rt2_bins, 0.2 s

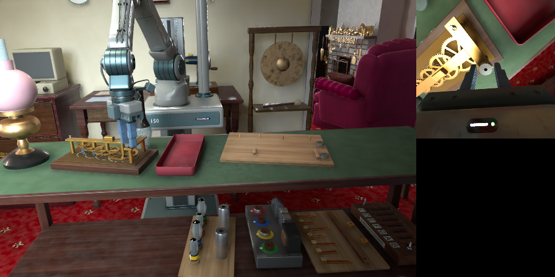R 564 -95 95, 0 0 -100, 72 69 0, 34. Base. Camera 1424 98 398, -94 4 -33, 5 100 -3

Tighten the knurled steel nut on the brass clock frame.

0 128 128 128 127 128 205 176 128 128 128
